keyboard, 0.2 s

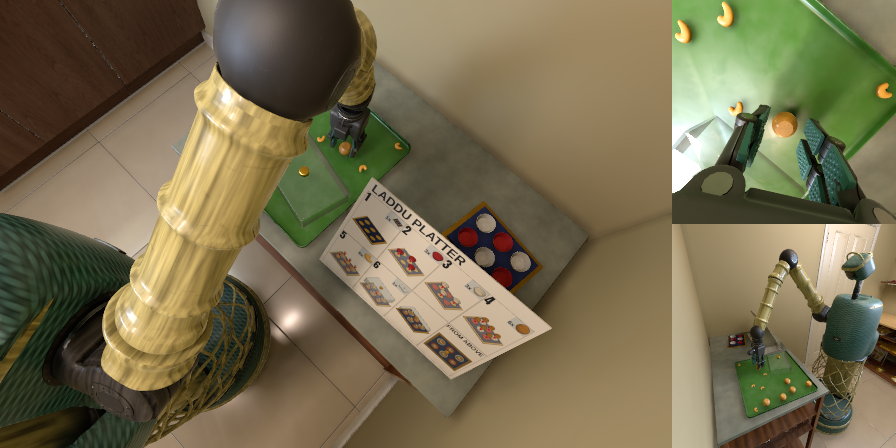R 64 874 482, 0 100 1, 88 0 -48, 47. Base. Camera 930, 4 96 28, 100 -4 0

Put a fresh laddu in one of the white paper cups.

> d1 f12
